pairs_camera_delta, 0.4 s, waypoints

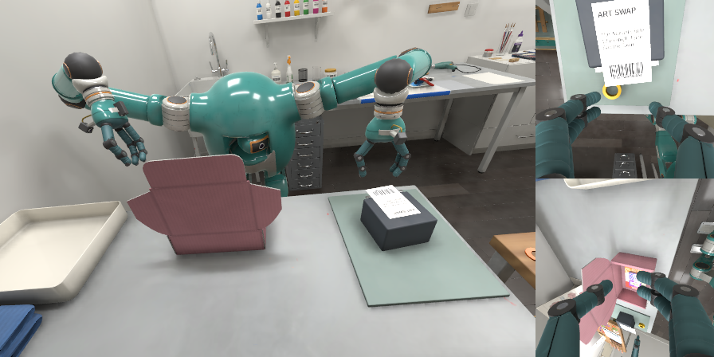R -342 -50 608, 41 90 14, 3 -17 98, 32, tips 0 -25 145, 12 24 146, -12 24 146. L 298 -22 646, 10 87 49, -100 8 6, 66, tips 0 42 146, 12 -40 147, -12 -41 147. Base. Camera 1293, -9 -82 -56

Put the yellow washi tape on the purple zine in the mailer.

R: position x=+0 y=+0 z=+0 grip=+1 thumb thumb_x=+0 thumb_y=+0 thumb_z=+1 index index_x=+0 index_y=+0 index_z=+0 middle middle_x=+0 middle_y=+0 middle_z=+0 | L: position x=+30 y=-4 z=+1 rotation rx=+0.0 ry=+0.1 rz=-0.2 grip=-1 thumb thumb_x=+0 thumb_y=+0 thumb_z=+0 index index_x=+0 index_y=+0 index_z=+0 middle middle_x=+0 middle_y=+0 middle_z=+0
